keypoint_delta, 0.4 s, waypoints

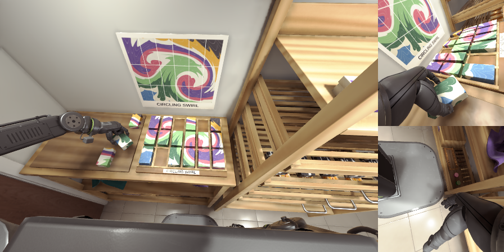R 219 976 -54, 32 80 -51, -43 60 68, 81, tips 13 -10 103, 18 89 104, 3 90 105, -11 90 102, -24 88 86. L -301 537 328, 14 98 -14, -66 -1 -76, 31, tips 12 -10 105, 12 -68 105, 5 -38 53, -8 -35 47, -18 -35 43. Base. Camera 1489, 0 80 60, 100 0 0

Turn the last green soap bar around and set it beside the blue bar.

R500500500500500500500500500t500500500i500500500r500500500l500500500 L647502469469501517473500449t501484498i502517498m500500500r500500501l500500500 B500500500
